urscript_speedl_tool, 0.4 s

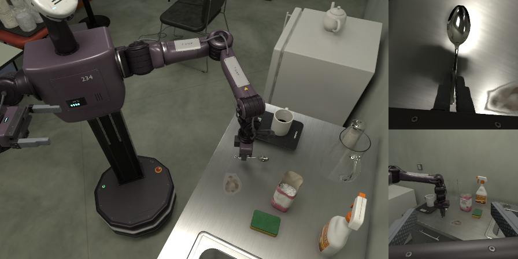R -416 579 488, 99 7 8, 8 -6 -99, 110. L 167 976 626, 1 100 -4, -14 -4 -99, 7. Camera 1009, -3 78 62, 100 4 0

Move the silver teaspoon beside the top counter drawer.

speedl(in_tool([0.000, 0.001, 0.000, 0.00, 0.00, 0.00]), a=5) # right
rq_move(0) # right
speedl(in_tool([0.011, -0.028, 0.037, -0.02, -0.01, 0.13]), a=5) # left
rq_move(255) # left
